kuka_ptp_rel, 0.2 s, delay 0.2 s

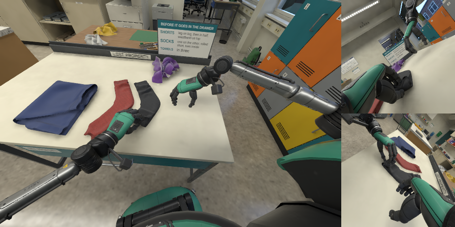R joints 62 70 -55 113 93 -60 -27, 478 -202 850, -1 -1 -100, 46 89 -1, 54, tips 15 12 125, 21 81 125, 4 81 125, -13 82 122, -27 83 110. L joints 36 53 -64 126 -23 -27 71, 462 6 806, 49 -42 -77, -59 49 -64, 17, tips 15 -31 125, 21 -63 126, 4 -63 126, -13 -65 122, -28 -67 109. Torso joints 189. Base. Head -17 41. Camera 162 -25 1227, 58 -22 -79, -29 -96 6

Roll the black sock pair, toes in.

R: GRIP(53.5)
L: PTP_REL {A1 0.01, A2 -0.16, A3 0.03, A4 -0.28, A5 -0.04, A6 0.15, A7 0.00}
L: GRIP(0.0)
L: SET_thumb({thumb_x 0.0, thumb_y -3.8, thumb_z -0.9})
L: SET_index({index_x 0.0, index_y 3.8, index_z -0.8})
L: SET_middle({middle_x 0.0, middle_y 3.8, middle_z -0.9})
L: SET_ring({ring_x 0.0, ring_y 3.5, ring_z 0.0})
L: SET_little({little_x 0.0, little_y 2.8, little_z 0.0})
